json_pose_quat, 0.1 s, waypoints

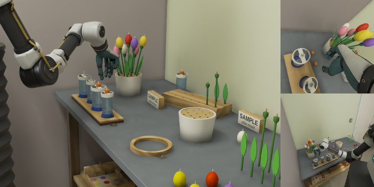R 509 -323 113, 0 0 -100, 100 -9 0, 30, tips 15 24 124, 23 69 125, 6 69 125, -9 40 66, -21 39 60. Base. Camera -978 -1010 523, 90 32 -29, 34 -94 1
{"arm": {"position": [0.509, -0.323, 0.113], "rotation": [0.000, -0.739, -0.674, -0.003], "gripper": 0.030, "thumb": [0.015, 0.024, 0.124], "index": [0.023, 0.069, 0.125], "middle": [0.006, 0.069, 0.125], "ring": [-0.009, 0.040, 0.066], "little": [-0.021, 0.039, 0.060]}, "base": [0.000, 0.000, 0.000]}

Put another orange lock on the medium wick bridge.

{"arm": {"position": [0.526, -0.307, 0.101], "rotation": [0.000, -0.759, -0.651, -0.008], "ring": [-0.010, 0.041, 0.065]}, "base": [0.000, 0.001, -0.001]}
